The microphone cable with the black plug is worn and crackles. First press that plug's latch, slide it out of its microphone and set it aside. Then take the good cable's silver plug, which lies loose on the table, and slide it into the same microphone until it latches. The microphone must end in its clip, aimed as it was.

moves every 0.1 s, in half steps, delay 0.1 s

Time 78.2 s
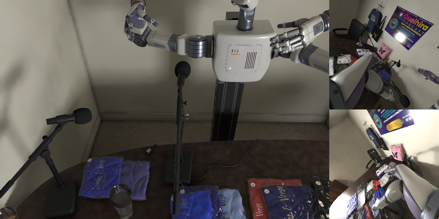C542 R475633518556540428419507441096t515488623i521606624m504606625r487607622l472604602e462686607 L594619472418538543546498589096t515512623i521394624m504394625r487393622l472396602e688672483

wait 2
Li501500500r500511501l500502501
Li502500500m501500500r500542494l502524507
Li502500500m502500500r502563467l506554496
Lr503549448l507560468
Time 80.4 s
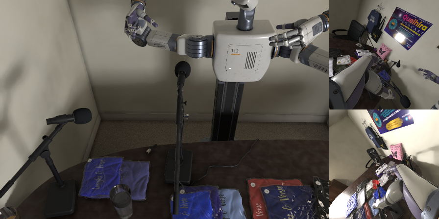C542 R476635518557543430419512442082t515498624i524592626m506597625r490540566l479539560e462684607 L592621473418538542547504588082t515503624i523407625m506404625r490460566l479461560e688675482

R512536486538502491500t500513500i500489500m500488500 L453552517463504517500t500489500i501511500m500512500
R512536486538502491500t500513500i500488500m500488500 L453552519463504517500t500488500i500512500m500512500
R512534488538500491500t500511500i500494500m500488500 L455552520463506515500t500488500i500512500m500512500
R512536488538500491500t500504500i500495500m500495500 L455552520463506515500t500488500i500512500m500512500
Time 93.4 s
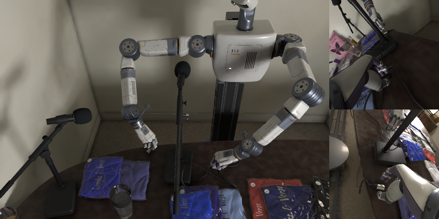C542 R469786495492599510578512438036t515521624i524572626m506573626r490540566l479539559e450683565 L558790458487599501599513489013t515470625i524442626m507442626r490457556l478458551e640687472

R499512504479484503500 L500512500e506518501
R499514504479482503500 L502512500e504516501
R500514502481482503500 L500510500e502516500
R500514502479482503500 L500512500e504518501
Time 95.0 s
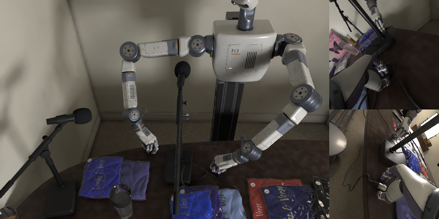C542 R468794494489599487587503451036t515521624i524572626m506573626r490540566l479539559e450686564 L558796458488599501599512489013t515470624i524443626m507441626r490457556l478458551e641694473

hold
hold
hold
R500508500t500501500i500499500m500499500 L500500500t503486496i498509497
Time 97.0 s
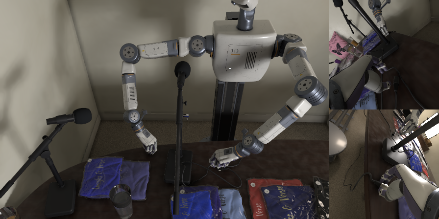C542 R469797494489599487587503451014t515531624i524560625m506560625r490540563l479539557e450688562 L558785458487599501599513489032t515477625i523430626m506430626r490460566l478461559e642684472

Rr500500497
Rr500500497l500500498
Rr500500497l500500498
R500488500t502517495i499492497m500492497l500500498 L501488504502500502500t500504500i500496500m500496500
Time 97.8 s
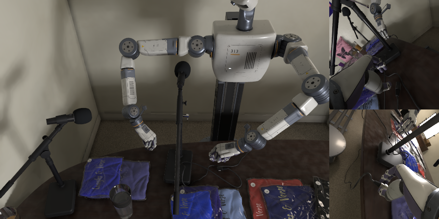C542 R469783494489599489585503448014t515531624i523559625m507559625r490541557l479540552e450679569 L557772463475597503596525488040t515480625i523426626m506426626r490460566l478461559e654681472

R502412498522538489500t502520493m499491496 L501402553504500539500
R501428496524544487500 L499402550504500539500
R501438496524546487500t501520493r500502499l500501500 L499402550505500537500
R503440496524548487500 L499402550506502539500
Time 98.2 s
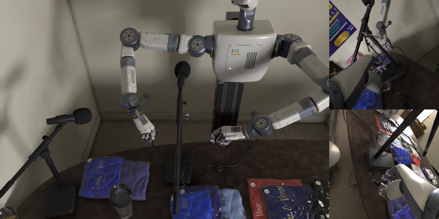C542 R469768494496600506569507428014t516531624i523559626m506559625r490542557l478541551e451672573 L556752473452587505587548490040t515480625i523426626m506426626r490460566l478461559e672686476

R502438498524548487500 L501402553506502539500
R502440498524548487500 L501402551506500539500
R500440498524546487500 L499402550504500539500
R501440496524546487500 L495404550504500539500
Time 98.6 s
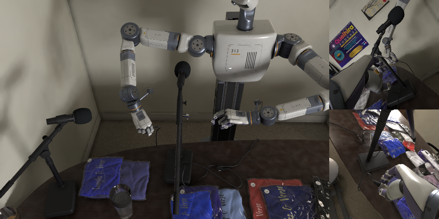C542 R470756494508597521544515411014t515531624i523559626m506559625r490543556l478542551e452667576 L555732484431572508571569491040t515480625i523426626m506426626r490460566l478461559e685696482

R500440498524546487500 L489406547504500539500
R502440498526548488500 L478406539505500537500
R500440500526548488500 L458408522505500535500
R500440498524546487500 L438414507504502531500
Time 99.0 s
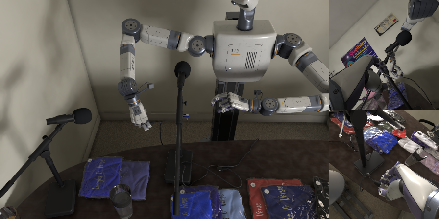C542 R471743494524592531516528405014t515531624i523559626m506559625r490543556l478542551e453662577 L551713491416553509553585493040t515480625i523426626m506426626r490460566l478461559e685709486

R498442498524546487500 L423424491504500525500
R498442500524546487500 L416430482503500521500
R500442502524548487500 L414434478503500519500
R502442502524546487500 L420436480501500518500
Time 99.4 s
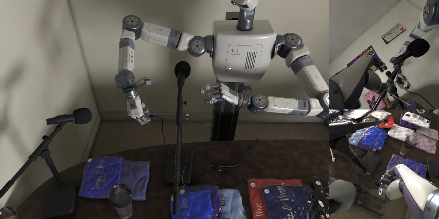C542 R471732494542584535490543410014t515531624i523559626m506559625r490543556l478542551e454658578 L535698488409540511539592495040t515480625i523426626m506426626r490460566l478461559e668715482

R502440500524546487500 L430444484502500516500
R502442500524546487500 L445458486502498512500
R502442500524546487500 L469478491
R508442501524546487500
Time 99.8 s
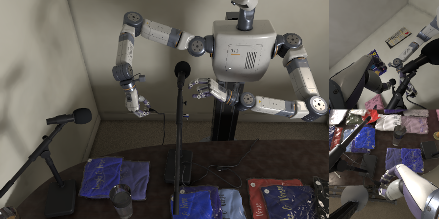C542 R472720494559574532468558425014t515531624i523560626m506559625r490543556l478542551e456654579 L524689486406532511532595496040t515480625i523426626m506426626r490460566l478461559e655717480

R518442501524546487500 L502498500500500502500
R528442500524546487500
R539444497524546487500
R545446496524546487500
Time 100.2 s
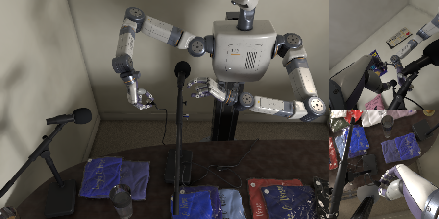C542 R478709494573564522453571448014t515531624i523560626m506559625r490543556l478542551e458648579 L524689486406531511531595496040t515480625i523426626m506426626r490460566l478461559e655717480

R549446495524546487500
R551444495524546487500
R553444496524546487500
R555444496524548487500
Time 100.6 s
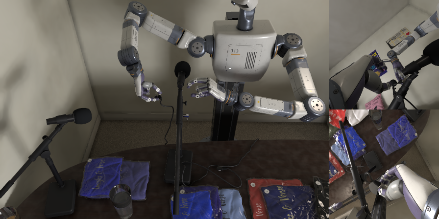C542 R488698493583555507447582476013t515531624i523560626m506559625r490543556l478542551e462640578 L524689486406531511531595496040t515480625i523426626m506426626r490460566l478461559e655717480

R559448494524546487500
R563460495520542487500e512478500
R565486495514528490500e503494496
R563510497507516495500e489516494
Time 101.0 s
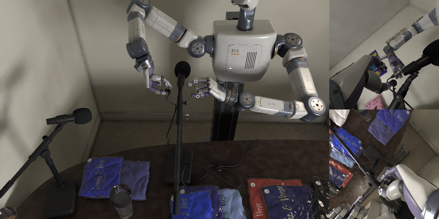C542 R501690491587549491451587502013t516531624i523560626m506559625r490543556l478542551e465635578 L524689486406531511531595496040t515480625i523426626m506426626r490460566l478461559e655717480

R555522498t500519493i499490496e485522490
R541520498e485520490
R522512499
hold
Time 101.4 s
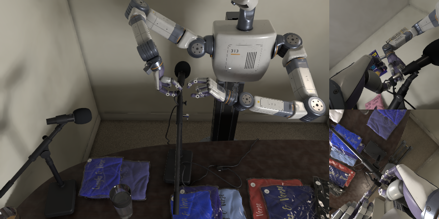C542 R509693490587549489451587504013t514530624i523558625m506559625r490543556l478542551e463637576 L524689486406531511531595496040t515480625i523426626m506426626r490460566l478461559e655717480

Rt501521494i499493498m500492497
hold
hold
hold
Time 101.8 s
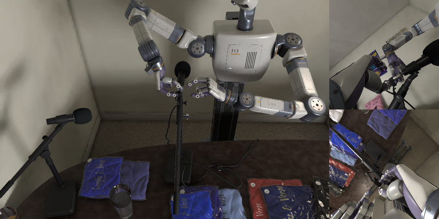C542 R509693491587549489451587504013t514531624i524559625m507560626r490543556l478542551e463637576 L524689486406531511531595496040t515480625i523426626m506426626r490460566l478461559e655717480

hold
Rt502520493i499492497m499491496
L500500500
hold
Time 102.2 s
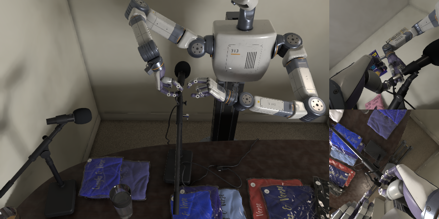C542 R509693491587549489451587504013t514531624i524558625m507560626r490543556l478542551e463637576 L524689486406531511531595496040t515480625i523426626m506426626r490460566l478461559e655717480

hold
hold
hold
hold
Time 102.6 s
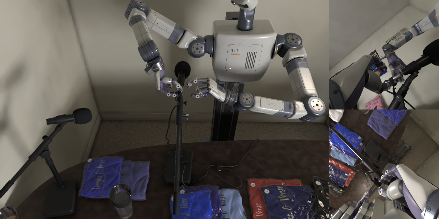C542 R509693491587549489451587504013t514531624i524558625m507560626r490543556l478542551e463637576 L524689486406531511531595496040t515480625i523426626m506426626r490460566l478461559e655717480

R500500502502500498500t503520493 L500502542498512498500
R500500502506498499500 L500504587498522498500
R499500504506498499500 L499504617496530497500
R501500504506498499500 L496504615499530496500e479492495
R501500504506500499500 L483508601499526496500e464494495
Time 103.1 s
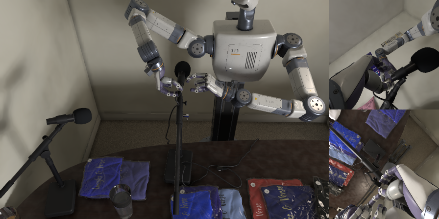C542 R509693491587548491452587507013t515531624i524559625m507560626r490543556l478542551e463637575 L524690502409533524531594490040t515480625i523426626m506426626r490460566l478461559e653715479

R502500502506498499500 L468514580498518498500
R500500502506498499500 L458516553498510500500
R500500502506498499500 L458514528t500493500i500505500m500506500
R499502504508500499500 L472510512
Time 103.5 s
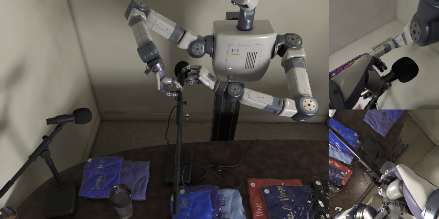C542 R509693492587548494452587510013t515531624i524558625m507560626r490543556l478542551e463637573 L517692517412534534531594485039t515480625i523426626m506426626r490460566l478461559e643716480

R501500504 Lt500493500i500506500m500506500
R501500504504500501500 Lt500495499i500502500m500502499
R503500507t504521493 Lt500488497i500506499m500504498r500500498l501500499
R501500506 Lt501485496i499508498m500504498r500500497l501500497
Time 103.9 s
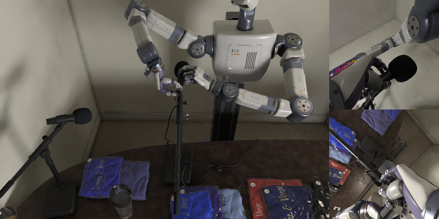C542 R509693492587549496452587513013t515531625i524558625m507560626r490543556l478542551e463636573 L515693517412534534531594486031t515476625i524429626m506433625r490460566l478461559e642717480

R501500506 Lt500489497i499507498m500502499r500500497
R499500504 Lt500487497i499507498m500502499r500500497l501500497
R497500504 Lt501485496i500508498m500503499r500500497
R495500503 Lt501482495i500510498m500505499r500500497l501499498
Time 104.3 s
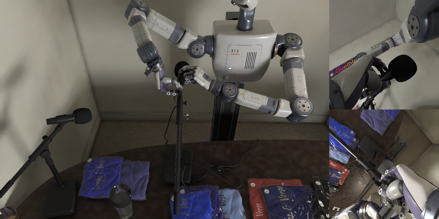C542 R509693493587549496452587513013t516531625i524559625m507559626r490543556l478542551e463636574 L515693517412534534531594486029t516475625i523429625m506434624r490460562l479461556e642717480

R497500504 Lt501479494i499511497m500506498r500500497l500500498
R501500504 Ll500500498
R505500507 Lr500499497l500500498
Ll500499498
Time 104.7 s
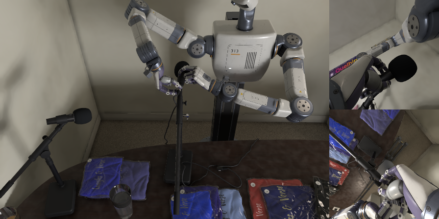C542 R508693494587549496452587513013t516531625i524559625m507559626r490543556l478542551e463637575 L515693517412534534531594486028t516475624i523430625m506435624r490460559l479461553e642717480

hold
Li500506499r499499499l500499499
hold
hold
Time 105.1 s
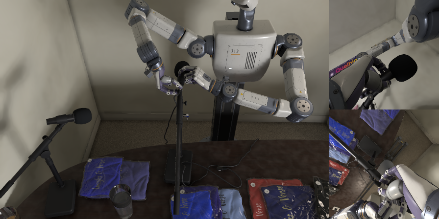C542 R509693494587549496452587513013t516531625i524559625m507559626r490543556l478542551e463637575 L515693517412534534531594486026t517475624i522433625m506435624r490459557l479460551e642717480

Lt499481494i501505499r500498499l500499499
hold
L501496504
Lt498482495m499505498
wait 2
R500500500
R499500496
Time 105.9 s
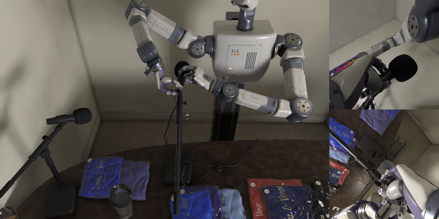C542 R509693494587548496452587513013t516531625i524558625m507559626r490543556l478542551e463637575 L515693517412534534531594486026t517475624i523433625m506435624r490457556l478458550e642717480

R499500492
R497500490
L501496504500502500500
hold
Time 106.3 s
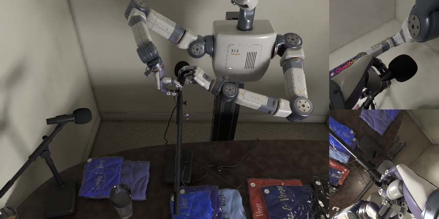C542 R509694493587548496452587513013t514531624i524558625m507560626r490543556l478542551e463636573 L515693517412534533532594486026t516475624i523433625m506435624r490457556l478458550e642717480

Lt497482495i501503499
hold
hold
Rt507521492i498493498m499491496 L500500500500500500500
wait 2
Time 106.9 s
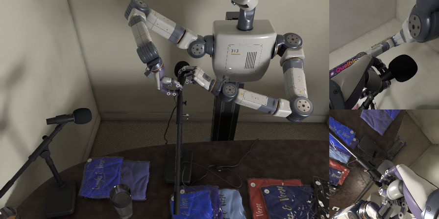C542 R509693493587549496452587513013t514531624i524559625m506560626r490543556l478542551e463636573 L515693517412534534532594487026t516475624i523433624m506435624r490457556l478458550e642717480

hold
L500500498500500500500
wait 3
R499500496t505515495i499495498m500493497 Lt497487497i500503500m500503499
R498500498t502504499i500499499m500498499 Lt499496499i500501500m500501500
Rt500499500i500501500m500501500 Lt500501500i500499500m500499500
Rt500497500i500503500m500503500 Lt500503500i500497500m500497500
Rt500496500i500507500m500507500 Lt500506500i500494500m500494500
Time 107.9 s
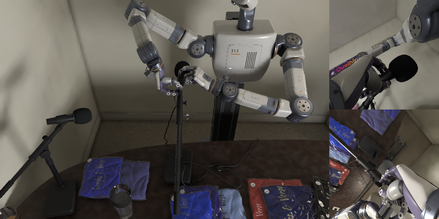C542 R509694493587549496452587513017t513529624i524559625m506561626r490543556l478542551e463637573 L515693517412534534532594487029t516477625i523432625m506434624r490457556l478458550e642717480

R494498501t501493500i500510501m500510500r500498504l500500503 L504500499t499508500i501490501m500491501r500500503l500501503
R465488503t502495500m500507500r500499504l501498505 L534488489498502502500t499505500r500502506l501503504
R434482507t501499500i500504500r500498507l501497504 L568478475i501498500r500501504l501502506
R412490508t501501500l500498504 L591478461i500501500m501498500r500502505l500501503
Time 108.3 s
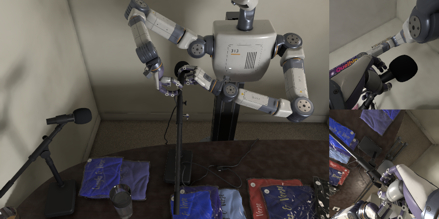C542 R505692493587548496452587513032t514522624i524569626m506570626r490541560l478541555e463638575 L519692516412534534531594486045t515484625i524422626m506425625r490458560l479461554e648715479

R408508509r500499505l500499503 L593488455r500501504l500500502
R406520509r500500502 L592494453r500502503l500500502
R410522509r500500502l501500502 L583496455r500500502
R440516508 L553498471r500500502l501500502
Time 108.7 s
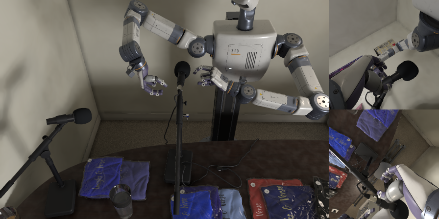C542 R487694495588548496453587513032t515523624i524570625m506570626r490540565l478539558e460642577 L537689507412534534531594486046t515484625i524423626m507423625r490460565l478461557e667710480

L524498487
Ll500500501
R500500500 Ll500500501
hold
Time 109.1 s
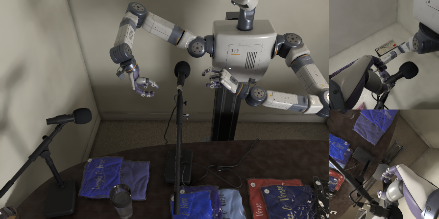C542 R481695496587548496452587513032t515524624i524570625m506570626r490540566l479539560e460643578 L542689505412534534531594486046t515484625i524424626m507423625r490460566l479461559e670709480

hold
hold
L498502498
L496504497
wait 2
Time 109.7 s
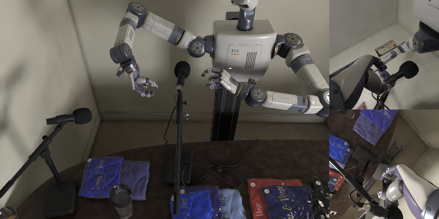C542 R481695496587549496452587513032t515524624i524570625m506570626r490540566l479539560e460643578 L541690504412534534531594486046t515484625i524424626m507423625r490460566l479461560e670710480

hold
hold
hold
hold
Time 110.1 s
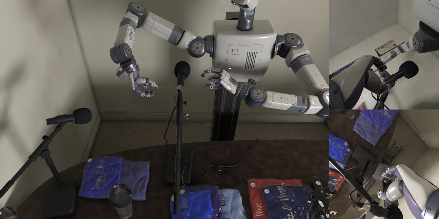C542 R481695496587549496452587513032t515524624i524570625m506570626r490540566l479539560e460643578 L541690504412534534531594486046t515484625i524424626m507423625r490460566l479461560e670710480

hold
hold
hold
hold
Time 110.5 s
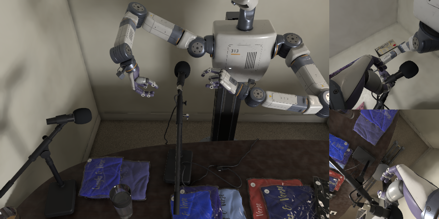C542 R481695496587549496452587513032t515524624i524570625m506570626r490540566l479539560e460643578 L541690504412534534531594486046t515484625i524424626m507423625r490460566l479461560e670710480

done
